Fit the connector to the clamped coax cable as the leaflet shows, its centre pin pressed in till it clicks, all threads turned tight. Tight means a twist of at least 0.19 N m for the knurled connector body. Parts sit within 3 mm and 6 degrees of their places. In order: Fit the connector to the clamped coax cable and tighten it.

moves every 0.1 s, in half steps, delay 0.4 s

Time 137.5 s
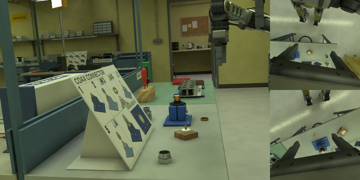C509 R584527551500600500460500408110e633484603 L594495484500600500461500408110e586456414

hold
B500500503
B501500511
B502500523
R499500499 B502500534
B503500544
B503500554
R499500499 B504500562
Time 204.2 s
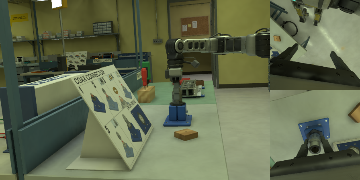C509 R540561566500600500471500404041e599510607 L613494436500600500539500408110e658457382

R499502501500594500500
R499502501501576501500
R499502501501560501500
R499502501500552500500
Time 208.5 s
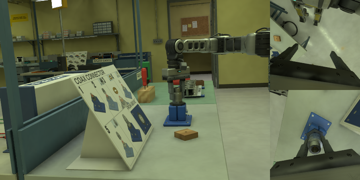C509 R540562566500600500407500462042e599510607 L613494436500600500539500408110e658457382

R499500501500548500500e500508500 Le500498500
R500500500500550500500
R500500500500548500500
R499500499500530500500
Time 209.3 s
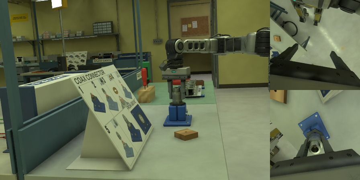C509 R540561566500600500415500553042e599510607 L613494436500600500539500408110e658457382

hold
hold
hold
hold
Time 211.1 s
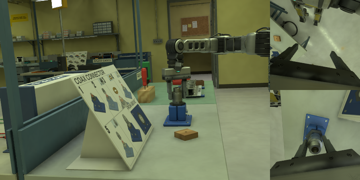C509 R540561566500600500402500479049e599510607 L613494436500600500539500408110e658457382

R500500500500502500500
R500500500500516500500
R500500500500532500500
R499500501500544500500
R499500501500546500500
R499500501500546500500
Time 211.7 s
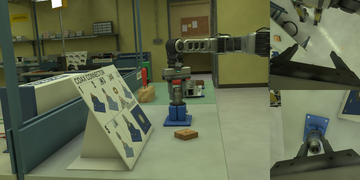C509 R540561566500600500402500479041e599510607 L613494436500600500539500408110e658457382

R499500499500542500500
R499500499500528500500
hold
hold
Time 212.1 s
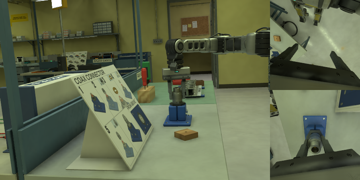C509 R540562566500600500400500503042e599509607 L613494436500600500539500408110e658457382

R500500500500500500516
hold
hold
hold
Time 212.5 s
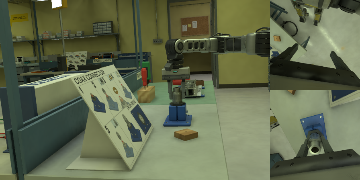C509 R540562566500600500403500523041e599509607 L613494436500600500539500408110e658457382

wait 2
R500488500
R500470500
R500450500
R500434500
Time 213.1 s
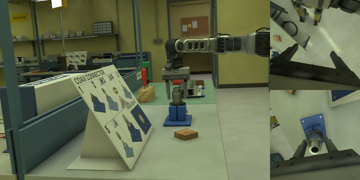C509 R540561566500600500403500524057e599509607 L613494436500600500539500408110e658457382

R504424499
R511424497
R531436494
R549452490500500500500e513510504 Le499500501
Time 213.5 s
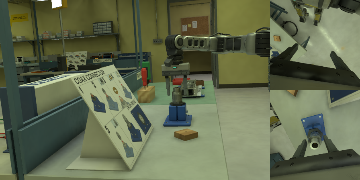C509 R540556566500600500403500524057e599509607 L613494436500600500539500408110e658457382

R559468488
R561478487
R549486490
R532490493
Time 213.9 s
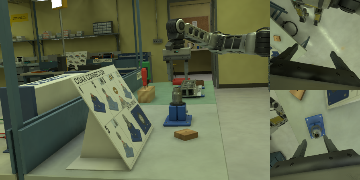C509 R543540565500600500403500523057e597509606 L613494436500600500539500408110e658457382

R516496496
R504500499
hold
hold
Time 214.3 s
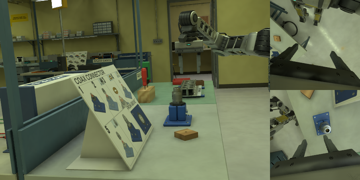C509 R555535562499600500403499523057e602511608 L613494436500600500539500408110e658457382

R487502502500488500500
R476506505500474500500
R468508507500466500500
R466510509500464500500
R466510509500464500500
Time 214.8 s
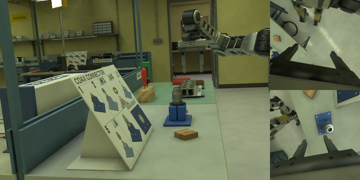C509 R557534562500600500403500523057e603511608 L613494436500600500539500408110e658457382

R468510507500464500500
R468510507500464500500
R468514507500464500500
R472520506500464500500
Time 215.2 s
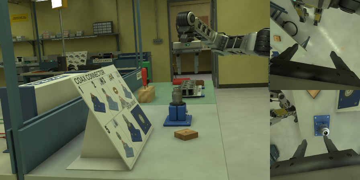C509 R551536563500600500400500501057e600510607 L613494436500600500539500408110e658457382

R476526505501464501500
R483532503500464503500
R490536502499464501500
R496538501500464500500
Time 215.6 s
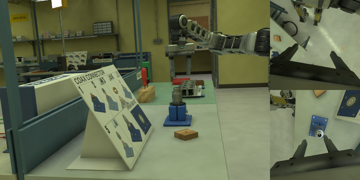C509 R544538565500600500403500475057e597509606 L613494436500600500539500408110e658457382

R499538501500464500500
R500538500500464500500
R500538500500464500500
R500538500500464500500
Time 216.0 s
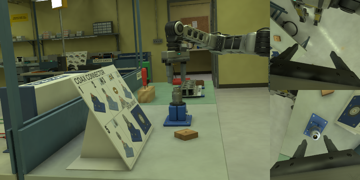C509 R540545566500600500414500450057e597509606 L613494436500600500539500408110e658457382

R500538500500464500500
R500534500500468500500
R500528500500472500500
R500516500500484500500
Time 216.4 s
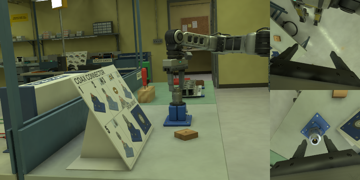C509 R540553566500600500430500428057e598509607 L613494436500600500539500408110e658457382

hold
R500500500
R500500500500500500472
hold
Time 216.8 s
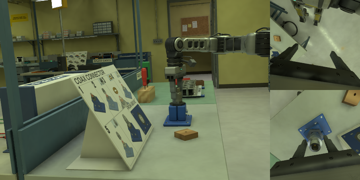C509 R540560566500600500449500414057e599509607 L613494436500600500539500408110e658457382

hold
hold
hold
hold
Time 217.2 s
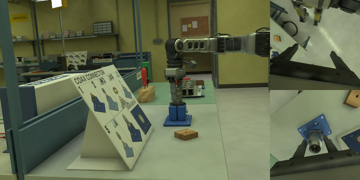C509 R540561566500600500451500413055e599509607 L613494436500600500539500408110e658457382

R500500500500508500500
R500500500500516500500
R500500500500526500500
R500500500500530500500
R500500500500524500500
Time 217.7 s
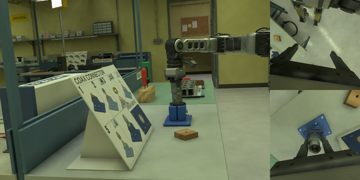C509 R540561566500600500451500413042e599509607 L613494436500600500539500408110e658457382

R500500500500498500500
hold
hold
hold
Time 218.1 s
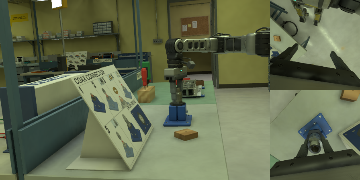C509 R540561566500600500439500421041e599509607 L613494436500600500539500408110e658457382

hold
R500500500500516500500
R500500500500534500500
R500500500500542500500
R500500500500544500500
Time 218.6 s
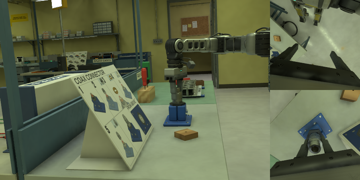C509 R540561566500600500440500420041e599509607 L613494436500600500539500408110e658457382

R500500500500528500500
R500500500500512500500
hold
hold
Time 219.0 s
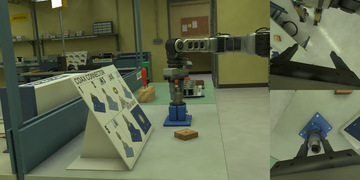C509 R540561566500600500425500434042e599509607 L613494436500600500539500408110e658457382

R499500501500504500515
R499498501
R500486500500502500500
R501472499
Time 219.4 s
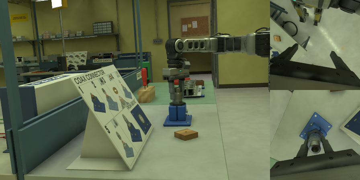C509 R540561566500600500420500440042e599509607 L613494436500600500539500408110e658457382

R501452499
R500434500
R503424500
R511422497
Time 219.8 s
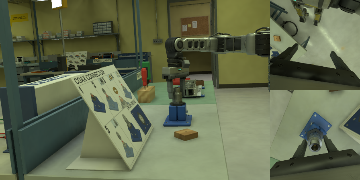C509 R540559566500600500419500441057e599509607 L613494436500600500539500408110e658457382

R530436493
R549452490
R561468487
R561478487
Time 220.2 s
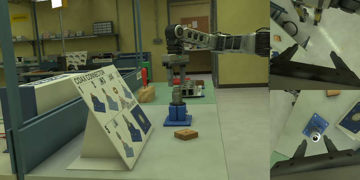C509 R540545566500600500419500442057e598509606 L613494436500600500539500408110e658457382

R549486490e518508507
R532492493e510508504
R516496496e504504501
Re501500501
